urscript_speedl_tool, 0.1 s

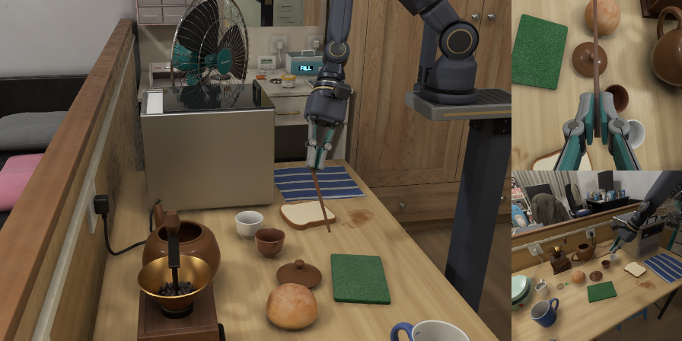R 117 386 951, -20 81 -55, -95 -30 -9, 5. Camera 582, 0 39 92, 100 0 0

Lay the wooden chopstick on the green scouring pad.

speedl(in_tool([-0.041, -0.209, 0.114, 0.25, 0.21, 0.70]), a=5)
rq_move(255)
